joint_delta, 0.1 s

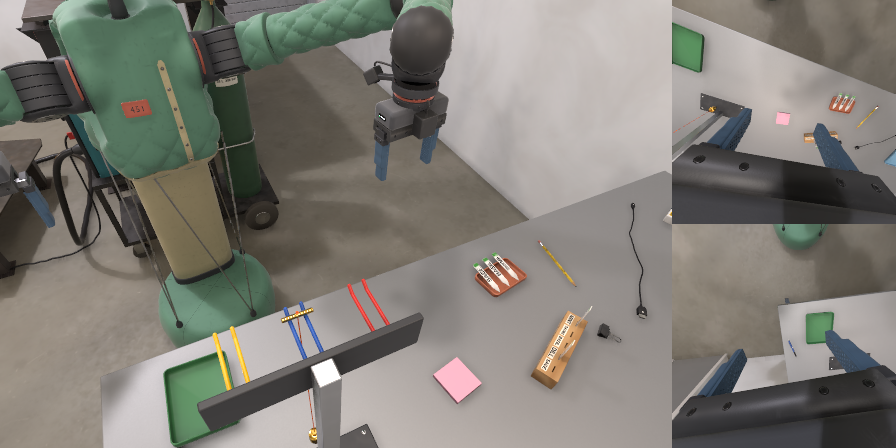R joints 124 61 -102 118 -68 98 -123, 629 -301 1302, 0 0 -100, 0 100 0, 110. L joints 119 48 -103 91 108 -98 42, 817 315 1324, 1 0 -100, 0 100 0, 87. Torso joints 723. Camera 1255 -79 1752, -61 36 -71, 50 86 0

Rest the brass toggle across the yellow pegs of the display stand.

L496472512481495509505479
